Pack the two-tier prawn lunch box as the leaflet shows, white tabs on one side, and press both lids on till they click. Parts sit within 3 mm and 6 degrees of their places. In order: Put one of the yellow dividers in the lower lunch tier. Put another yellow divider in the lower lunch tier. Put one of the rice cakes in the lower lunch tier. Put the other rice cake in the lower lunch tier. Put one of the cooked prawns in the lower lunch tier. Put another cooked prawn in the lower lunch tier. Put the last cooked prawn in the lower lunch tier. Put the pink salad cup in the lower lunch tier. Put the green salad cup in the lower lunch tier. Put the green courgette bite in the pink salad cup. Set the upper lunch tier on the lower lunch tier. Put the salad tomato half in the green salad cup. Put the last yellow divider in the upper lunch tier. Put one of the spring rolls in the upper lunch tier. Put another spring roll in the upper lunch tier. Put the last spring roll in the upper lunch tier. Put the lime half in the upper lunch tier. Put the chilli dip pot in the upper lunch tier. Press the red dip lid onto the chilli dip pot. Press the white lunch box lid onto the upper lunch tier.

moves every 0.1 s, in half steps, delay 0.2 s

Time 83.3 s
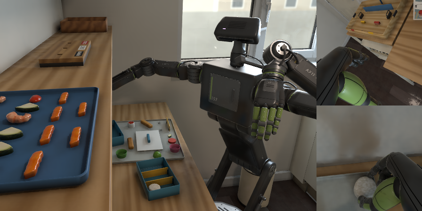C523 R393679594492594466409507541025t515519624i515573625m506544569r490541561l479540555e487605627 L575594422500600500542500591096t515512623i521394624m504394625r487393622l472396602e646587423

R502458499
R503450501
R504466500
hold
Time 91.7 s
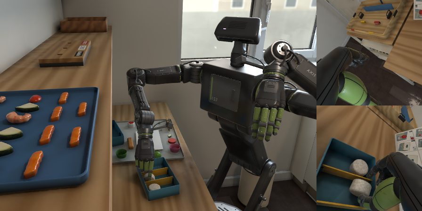C523 R494674469500600493505493400024t515520624i515573626m506544574r490540566l478539560e473604567 L575594421500600500542500591096t515512623i521394624m504394625r487393622l472396602e646587423

hold
Rt500506500i500495500
hold
Rt500506500i500494500
Rt500505500i500494500
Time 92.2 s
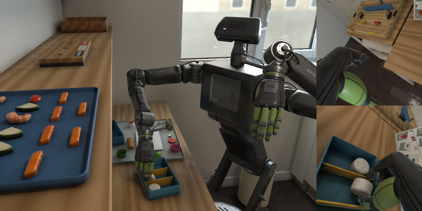C523 R494675469500600493505493400018t515524624i515570626m506544574r490540566l478539560e474605567 L575594421500600500542500591096t515512623i521394624m504394625r487393622l472396602e646587423

Rt500504500i500494500
Rt500499500i500496500
Rt500504499i500495499m500500499l500500499
Rt500506498i500495498m500500497r500500497l501500497
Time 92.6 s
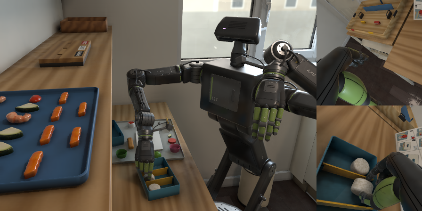C523 R494675469500600493505493400013t515527625i515566626m506544574r490540566l478539560e474605567 L575594421500600500542500591096t515512623i521394624m504394625r487393622l472396602e646587423

Rt501509498i501494498
Rm500500497r500500497
Rt500506499m500500497r500501497l500501498
Rt500506499m500500497
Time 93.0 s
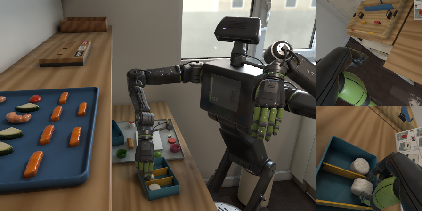C523 R494675469500600493505493400012t515528624i515565626m507544571r490540563l479539557e474605567 L575594421500600500542500591096t515512623i521394624m504394625r487393622l472396602e646587423

Rm500500497l500501498
hold
hold
hold
hold
